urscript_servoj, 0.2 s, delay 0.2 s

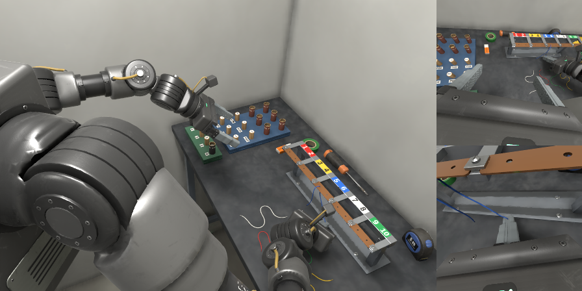R joints -9 40 -15 87 18 -37 53, 478 -576 31, 68 -45 -58, -55 -83 0, 0. L joints 61 -18 -66 43 -38 -17 -133, 599 -282 218, 28 -72 -63, -93 -36 0, 110. Torso joints 933. Camera -110 -425 813, 72 18 -67, 25 -97 0
servoj([-0.1593, 0.6942, -0.2624, 1.5190, 0.3082, -0.6542, 0.9305]) # right
rq_move(255) # right
servoj([1.0574, -0.3213, -1.1472, 0.7421, -0.6617, -0.2923, -2.3139]) # left
rq_move(0) # left
set_torso([0.933])

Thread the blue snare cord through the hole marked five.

servoj([-0.1580, 0.7021, -0.2577, 1.5077, 0.2614, -0.6727, 0.9680]) # right
rq_move(209) # right
